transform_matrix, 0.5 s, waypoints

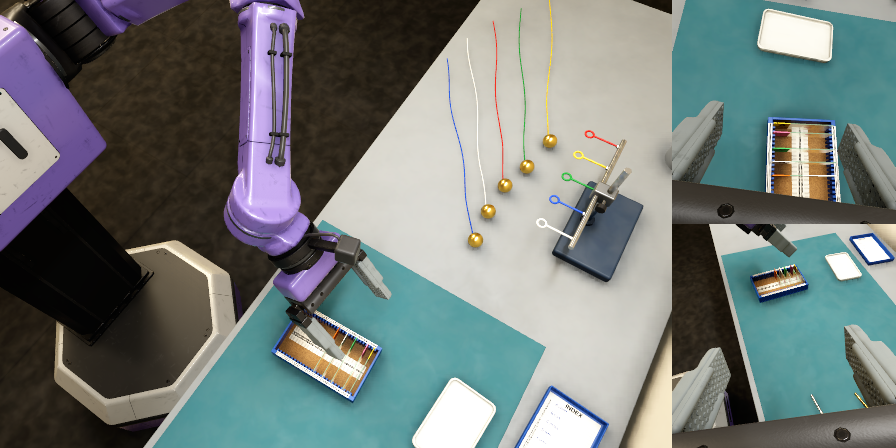R 478 -234 1065, 27 79 -54, 96 -22 16, 94. L 607 142 917, 68 -7 -73, -8 -100 2, 94. Camera 720 -37 1603, -28 37 -89, 84 55 -3
right matrix: -0.006 0.962 0.274 0.478 0.567 -0.222 0.793 -0.234 0.824 0.160 -0.544 1.065; gripper: 0.094
left matrix: 0.729 -0.083 0.679 0.607 -0.045 -0.996 -0.073 0.142 0.683 0.023 -0.730 0.917; gripper: 0.094

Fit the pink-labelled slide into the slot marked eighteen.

right matrix: -0.007 0.962 0.273 0.478 0.566 -0.221 0.794 -0.234 0.824 0.160 -0.543 1.066
left matrix: 0.749 0.041 0.661 0.630 0.030 -0.999 0.028 0.105 0.662 -0.001 -0.750 0.873
